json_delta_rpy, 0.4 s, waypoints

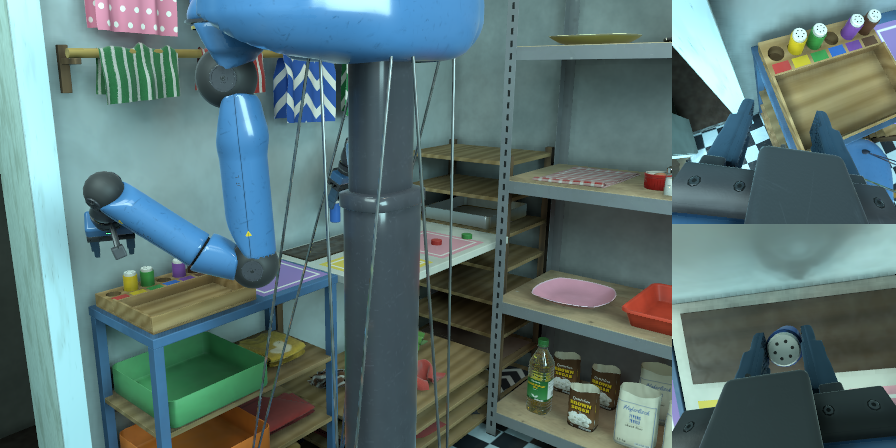R 530 -562 872, 43 1 -90, 4 -100 1, 35. L 388 309 936, 61 -36 -71, -50 -86 0, 60. Base. Camera -889 971 1323, 66 -71 -24, -74 -68 -1

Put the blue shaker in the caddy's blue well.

{"right": {"position": {"x": -13.8, "y": 90.4, "z": 5.1}, "rotation": {"roll": 0.2, "pitch": 0.1, "yaw": 6.4}, "grip": 0.26}, "left": {"position": {"x": 0.2, "y": 0.3, "z": -0.2}}, "base": {"forward": 0.2, "left": 0.0, "turn_left": 0.0}}
